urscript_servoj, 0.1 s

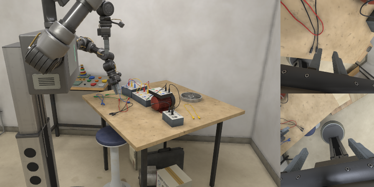R joints 139 -4 -87 109 -69 45 -147, 312 55 524, 0 0 -100, 0 -100 0, 110. L joints 16 83 -42 126 -47 -11 -22, 360 398 155, 27 -34 -90, 56 -70 44, 28. Torso joints 847. Base. Camera 366 -1183 709, 10 94 -34, 99 -10 0
servoj([2.4190, -0.0744, -1.5118, 1.8953, -1.2045, 0.7795, -2.5650]) # right
rq_move(0) # right
servoj([0.2736, 1.4541, -0.7276, 2.1948, -0.8191, -0.1994, -0.3923]) # left
rq_move(189) # left
set_torso([0.847])
set_base([0.000, 0.000, 0.0000])

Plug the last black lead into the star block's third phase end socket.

servoj([0.3706, 1.3086, -0.7378, 2.1667, -1.0723, -0.1659, -0.2339]) # left
set_base([0.000, 0.000, 0.0002])
